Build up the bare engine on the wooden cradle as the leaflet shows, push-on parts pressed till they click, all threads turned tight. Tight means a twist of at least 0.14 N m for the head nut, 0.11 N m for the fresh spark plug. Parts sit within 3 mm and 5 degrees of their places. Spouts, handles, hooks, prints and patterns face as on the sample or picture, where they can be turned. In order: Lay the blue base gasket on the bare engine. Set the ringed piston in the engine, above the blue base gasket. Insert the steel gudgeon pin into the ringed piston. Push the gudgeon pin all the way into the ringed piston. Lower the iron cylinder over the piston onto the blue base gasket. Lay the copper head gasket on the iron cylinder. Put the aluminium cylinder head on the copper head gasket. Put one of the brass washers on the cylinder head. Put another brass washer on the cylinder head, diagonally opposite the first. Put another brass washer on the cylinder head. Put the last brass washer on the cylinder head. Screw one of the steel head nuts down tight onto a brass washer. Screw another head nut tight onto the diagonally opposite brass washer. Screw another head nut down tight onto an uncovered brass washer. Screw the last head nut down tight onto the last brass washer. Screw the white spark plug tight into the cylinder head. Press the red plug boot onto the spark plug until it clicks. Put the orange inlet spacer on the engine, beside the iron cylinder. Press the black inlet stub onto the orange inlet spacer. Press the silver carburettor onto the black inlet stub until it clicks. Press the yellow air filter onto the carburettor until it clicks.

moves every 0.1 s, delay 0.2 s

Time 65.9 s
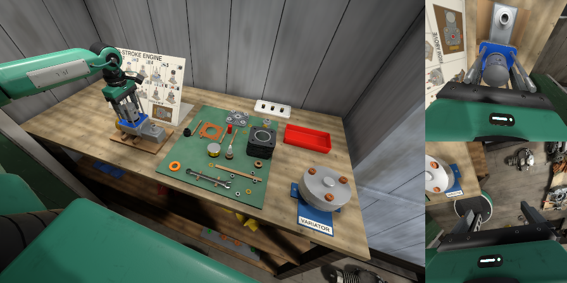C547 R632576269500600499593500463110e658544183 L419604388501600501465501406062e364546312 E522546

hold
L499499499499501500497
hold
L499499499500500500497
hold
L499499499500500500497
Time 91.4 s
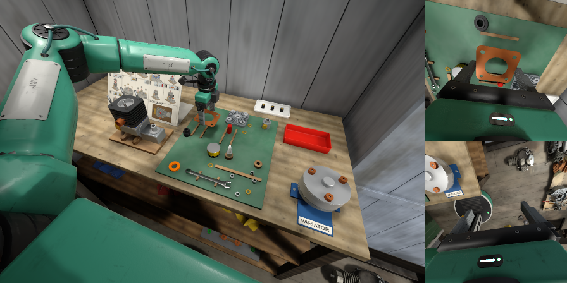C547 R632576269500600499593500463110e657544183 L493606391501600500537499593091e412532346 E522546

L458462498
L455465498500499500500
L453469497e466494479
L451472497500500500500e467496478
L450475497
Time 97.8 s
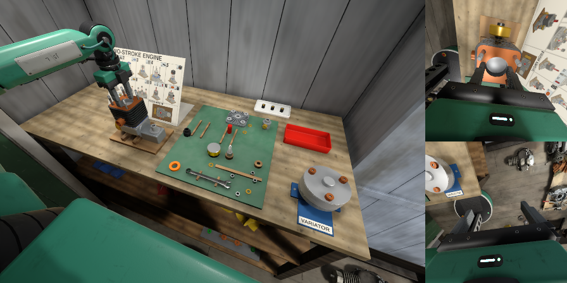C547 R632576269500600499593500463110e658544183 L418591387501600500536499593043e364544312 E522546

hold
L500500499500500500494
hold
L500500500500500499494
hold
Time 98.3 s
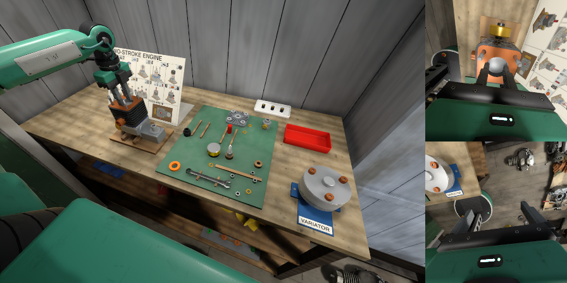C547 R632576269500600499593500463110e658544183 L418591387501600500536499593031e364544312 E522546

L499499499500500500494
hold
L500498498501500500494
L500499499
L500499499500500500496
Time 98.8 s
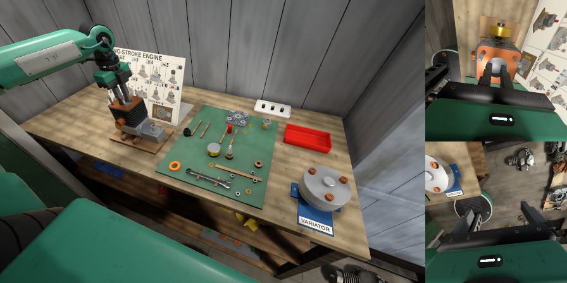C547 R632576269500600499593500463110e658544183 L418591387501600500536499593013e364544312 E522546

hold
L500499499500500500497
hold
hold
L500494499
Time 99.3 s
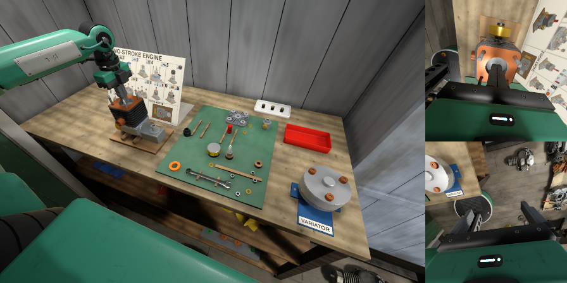C547 R632576269500600499593500463110e658544183 L418591387501600501536499593000e364544312 E522546

L500487499
L500478499
L500471498
L513471501
L530475505
L546485509e527475526
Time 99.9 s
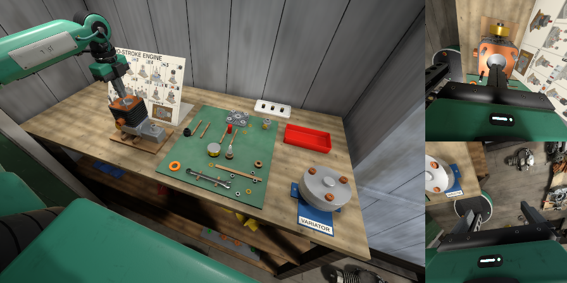C547 R632576269500600499593500463110e658544183 L418583387501600501536499593000e364542312 E522546

L553495511
L555502511
L554506510
L554509510
L554510511500500499518
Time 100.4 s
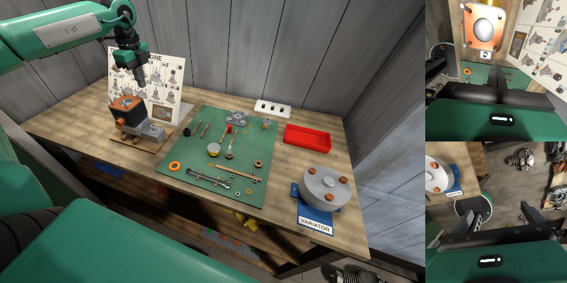C547 R632576269500600499593500463110e658544183 L443577393501600500536499593000e381531327 E522546

L554512511e542490526
L553513511501500500537
L553514510
L553515510500500500525
L552517511
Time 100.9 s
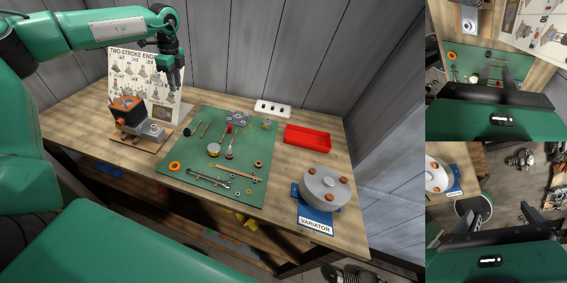C547 R632576269500600499593500463110e658544183 L471583399501600500536500593041e402527340 E522546

L551518511501500499524
L550520510501500499500
L550521510501500499524
L549523510
L548525510
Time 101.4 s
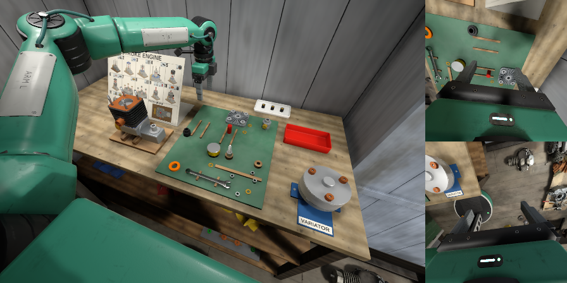C547 R632576269500600499593500463110e657544183 L496592405501600500536500593087e421529348 E522546

L546528510500500500500
L544531510
L539535508
L532537507
L520534505
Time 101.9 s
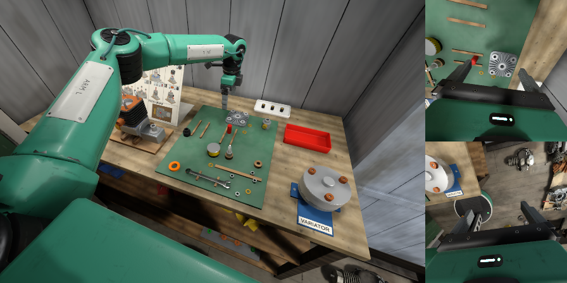C547 R632576269500600499593500463110e657544183 L521606410501600499535500593110e448539353 E522546

L510527503
L502516501
L499506500
hold
L499499499
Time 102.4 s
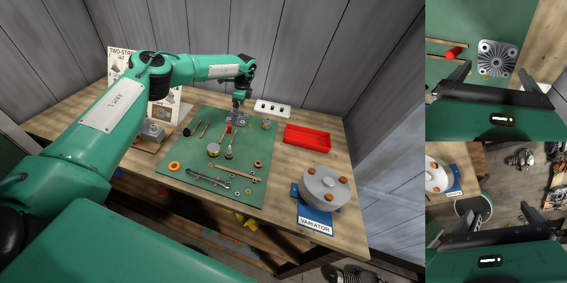C547 R631576269500600499593500463110e657544183 L531622413501600500535500594110e461549353 E522546

hold
hold
L498499499
L497499499
L497499500
hold
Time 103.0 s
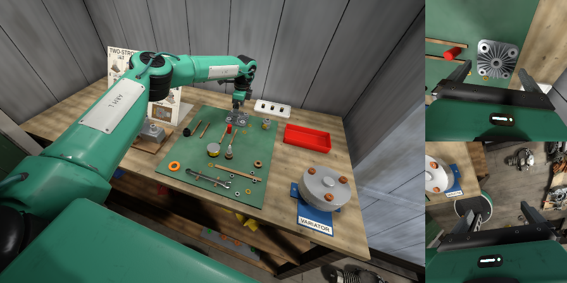C547 R631576269500600499593500463110e657544183 L531622413501600500535500594110e461550353 E522546

hold
L499506499
L498513499
L498517499
L499516500
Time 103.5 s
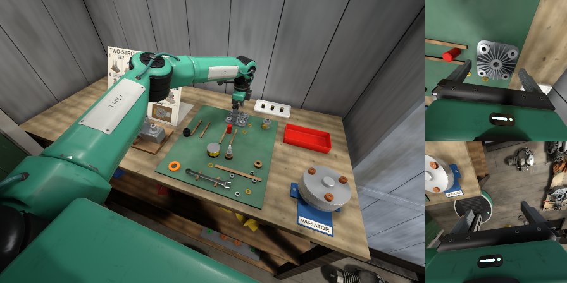C547 R631576269500600499593500463110e657544183 L531624413501600500535500594110e461550354 E522546

L499513499
L499509499
hold
L499501499
hold
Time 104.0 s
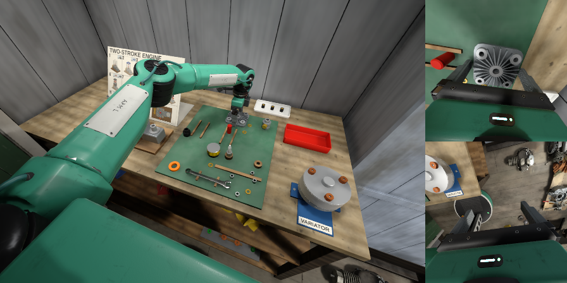C547 R631576269500600499593500463110e657544183 L531631413501600500535500594110e462555353 E522546

L499499499500500500492
hold
L499499499500500500492
hold
L498499499500500500492
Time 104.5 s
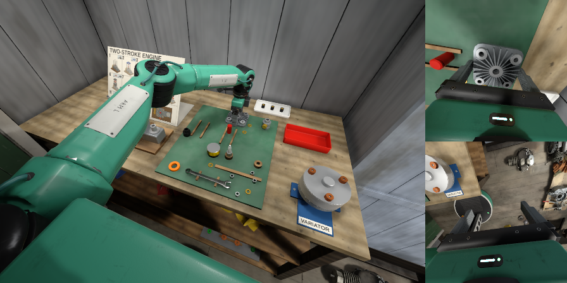C547 R631576269500600499593500463110e657544183 L531631413501600500535500594098e462555353 E522546

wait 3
L499488499e504493499
L499476499
L498459499
L495448498
L492441497
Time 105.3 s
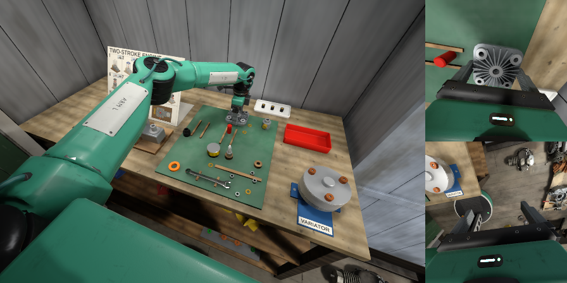C547 R631576269500600499593500463110e657544182 L531626413500600500535500594098e461549353 E522546

L489440496
L485441495
L480443495
L474446494
L469448492
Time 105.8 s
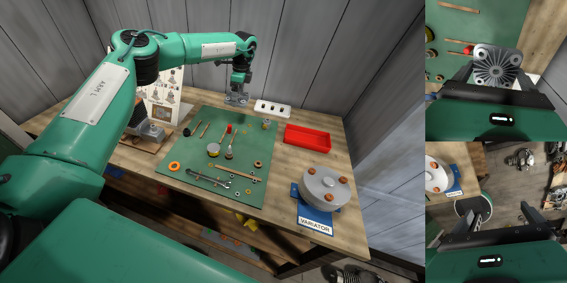C547 R631576269500600499593500463110e657544183 L526597411501600500535500594098e452533352 E522546

L464452491
L459456490
L454462489e461481490
L451467489e458484488
L447473488e456489488
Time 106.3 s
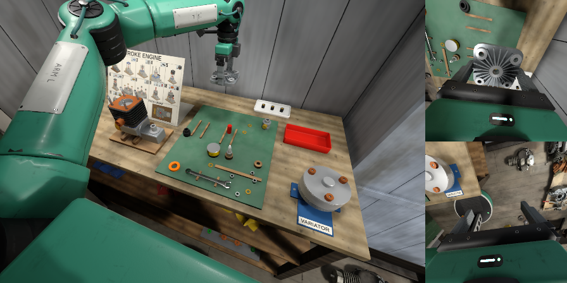C547 R631576269500600499593500463110e657544183 L508573407501600500536499593098e433521348 E522546

L445478488e454494486
L443483487e454498485
L443488487e454502483
L442492487e454506482
L441496487e455509481
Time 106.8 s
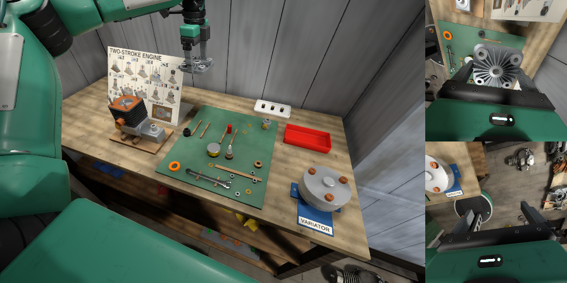C547 R632576269500600499593500463110e657544183 L481561401501600500536499593098e408518339 E522546

L441499487e456512480
L442503487e458514479
L443507487e459518477
L443510487e462519476
L444513487e464521475
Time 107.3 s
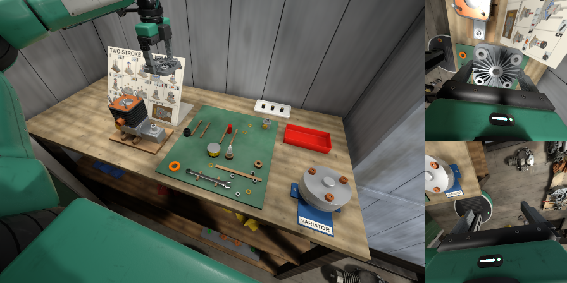C547 R632576269500600499593500463110e658544183 L452562394501600500536499593098e385525328 E522546

L446515487e467523476
L449520488e471524477
L456523490e475523478
L469522493e483518484
L482518495500500500500e490511490
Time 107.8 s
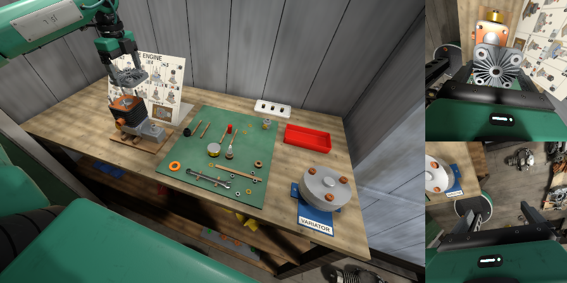C547 R632576269500600499593500463110e658544183 L424571388501600500536499593098e368537315 E522546

L493510497
hold
hold
hold
hold
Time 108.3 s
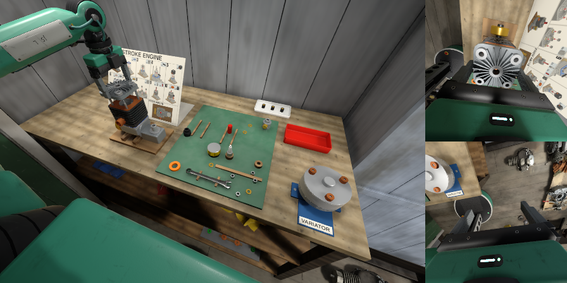C547 R632576269500600499593500463110e658544183 L417578387501600500536500593098e365540312 E522546

hold
L501497498
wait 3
L501498499
L502500501
L502502501
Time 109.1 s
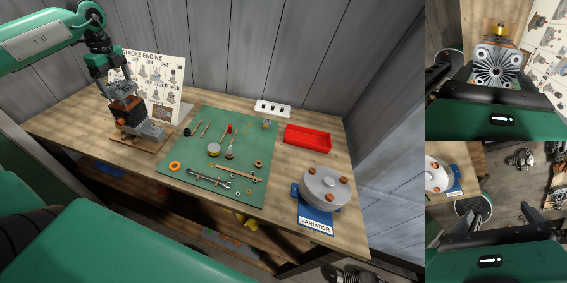C547 R632576269500600499593500463110e658544183 L418578387501600500536499593098e365540312 E522546

L501503500
L500504499
L500504498
L500504498
L500503499
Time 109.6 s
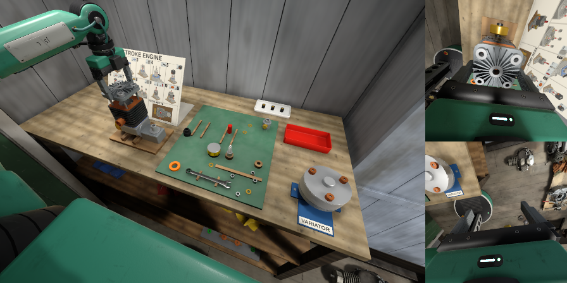C547 R632576269500600499593500463110e658544183 L418580387501600500536499593098e365541312 E522546

L500503499
L500503499
L500504499
L500504499
L500504498
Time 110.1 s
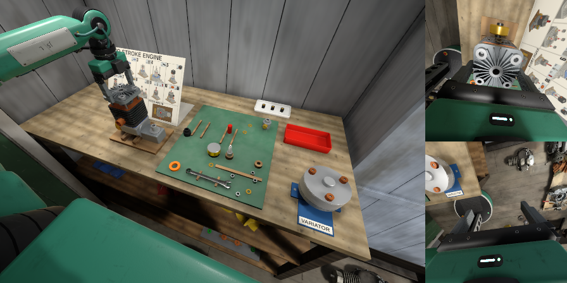C547 R632576269500600499593500463110e658544183 L418583387501600500536499593098e365541312 E522546

L500503498
L500503499
L500503499
L500504499
L500504499
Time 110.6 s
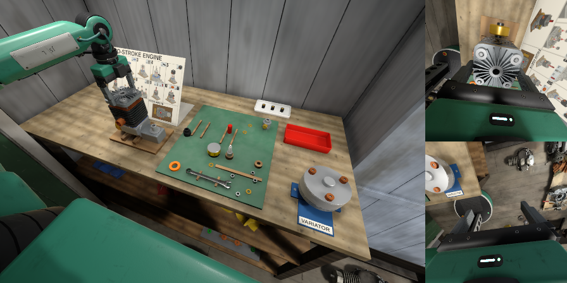C547 R632576269500600499593500463110e658544183 L418586387501600500536500593098e365542312 E522546

L500504499
L500504499
L500503499
hold
hold
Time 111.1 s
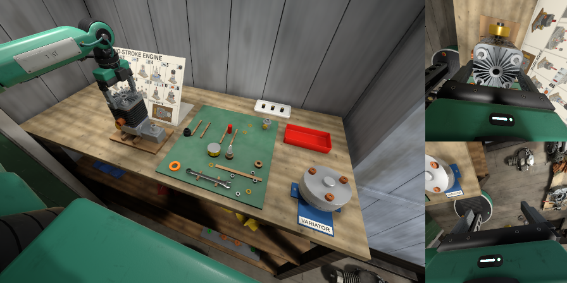C547 R632576269500600499593500463110e658544183 L418589388501600500536499593098e364543312 E522546

L500500499500500500512
hold
hold
hold
hold
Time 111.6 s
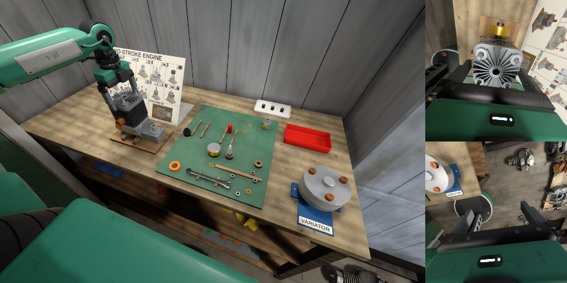C547 R632576269500600499593500463110e658544183 L418590388501600500536500593110e364543312 E522546

hold
L500488498
L502476497500501500500
L514470490500503500500
L527473481500506500500
L540484473500508500500e507488506
L546495470500508500500
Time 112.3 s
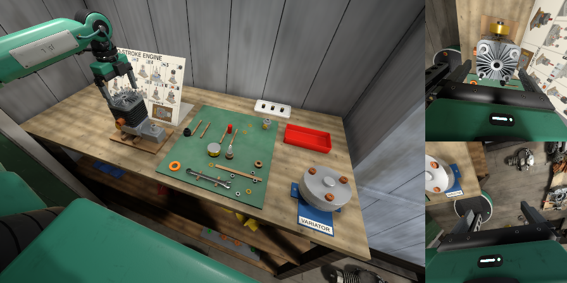C547 R632576269500600499593500463110e658544183 L422581385501600500538499592110e366541313 E522546

L548504468500508500500
L548509469500508500500
L548511469499509499500e515490515
L548512469499509499493e518488517
L548514469500508499500e521486518
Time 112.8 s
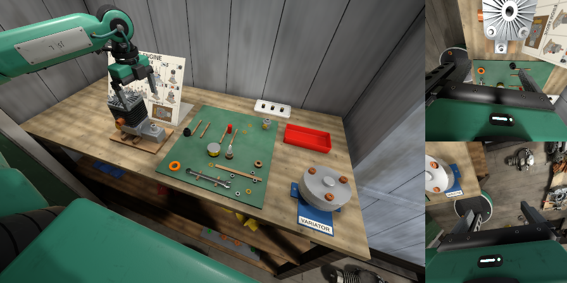C547 R632576269500600499593500463110e658544183 L446581370500600501551499586110e371536318 E522546

L547516469500508499484
L547516469500508500500
L546517469500508500484
L546518470500508499500
L546519470499509499484e539490525
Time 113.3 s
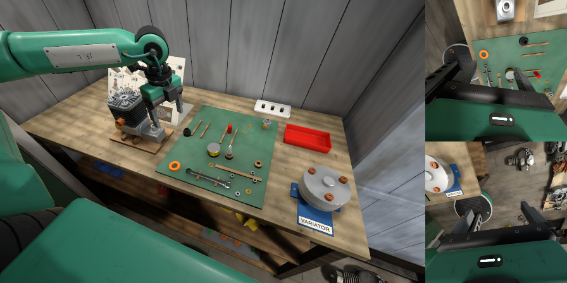C547 R632576269500600499593500463110e658544183 L471589355500600500564500577076e384530329 E522546

L546520471499509499500e544490525
L546520471500508499484e548491524
L545521471500508499500
L544521471500508500488
L544523471500508500500
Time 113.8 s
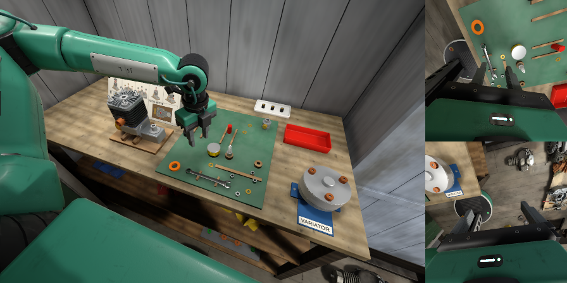C547 R632576269500600499593500463110e657544183 L495599340501600500574499567039e407525342 E522546

L544524472500508499500
L543525472500508499500
L542526473500508499500e558510511
L539528475500508499500e557511507
L534528478500508499500
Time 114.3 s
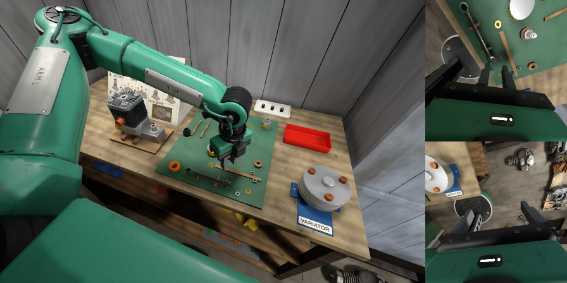C547 R632576269500600499593500463110e657544183 L518612326500600500583500555027e437528351 E522546

L524526484500506499500
L514521490500504499500
L505512496
hold
hold
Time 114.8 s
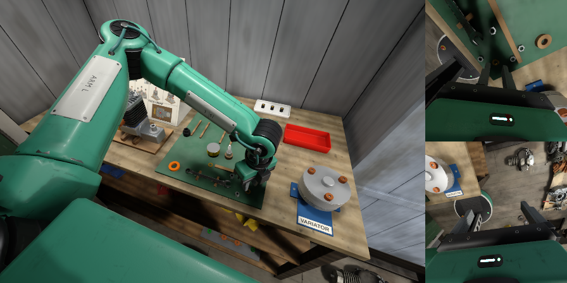C547 R631576269500600499593500463110e657544183 L532625318501600500589500546027e453534352 E522546

hold
hold
L499499499
L498501500
L496505500
L496510500500500501500
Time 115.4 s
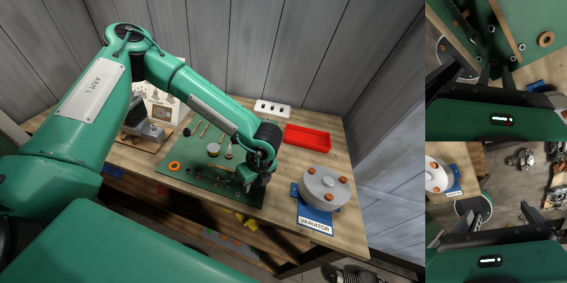C547 R631576269500600499593500463110e657544183 L532626317501600500589499546027e453535353 E522546

L497512500
L499512500
L499511500
L499508499
hold
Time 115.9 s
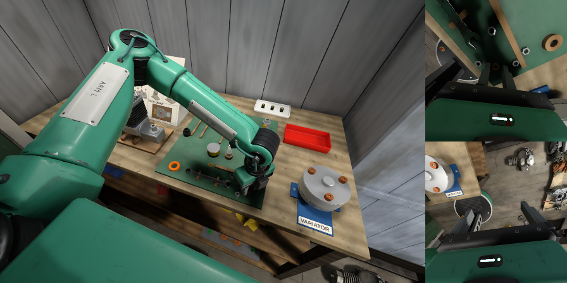C547 R631576269500600499593500463110e657544183 L531632318500600500589500546027e454539353 E522546

hold
hold
L499501499500500500493
hold
L498501499500501500493
hold
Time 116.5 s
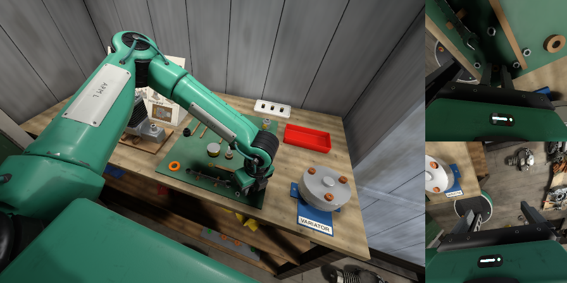C547 R631576269500600499593500463110e657544183 L531632318500600500589500546020e455539353 E522546

L498501499500500500493
hold
hold
L499501499500500500504
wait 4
L499489499
L497476500
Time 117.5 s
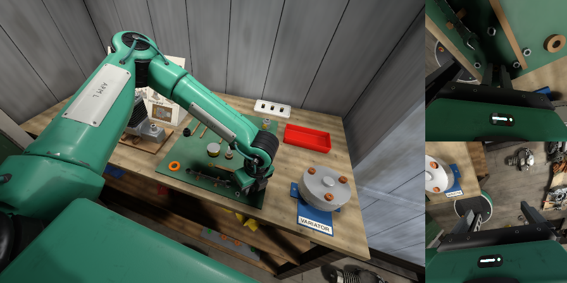C547 R631576269500600499593500463110e657544183 L531632318500600500589500546017e455539353 E522546

L488466507
L477463515e466476496
L468464521
L463467525
L460471527
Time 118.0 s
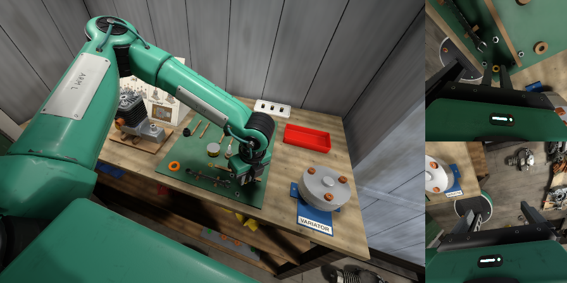C547 R631576269500600499593500463110e657544183 L524617323501600500589499546017e441530351 E522546

L460472528500499500500
L459474529
L459475529
L458476529e454498482
L458477529e457497480
